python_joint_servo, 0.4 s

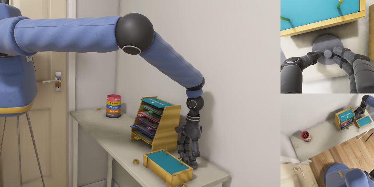R joints 99 40 -123 80 -65 11 41, 868 -398 37, -1 0 -100, 1 100 0, 31, tips 0 -27 176, 15 27 178, -15 27 178. Torso joints 697. Base. Camera 330 -1269 541, 30 93 -21, 95 -30 7
arm.servo_j([1.729, 0.704, -2.145, 1.403, -1.132, 0.195, 0.713])
arm.gripper.move(0.031)
arm.move_thumb(0.000, -0.027, 0.176)
arm.move_index(0.015, 0.027, 0.178)
arm.move_middle(-0.015, 0.027, 0.178)
torso.move(0.697)
base.move(0.000, 0.000, 0.000)

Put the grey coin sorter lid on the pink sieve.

arm.servo_j([1.724, 0.705, -2.145, 1.401, -1.127, 0.192, 0.712])
arm.gripper.move(0.030)
arm.move_index(0.015, 0.025, 0.178)
arm.move_middle(-0.015, 0.025, 0.178)
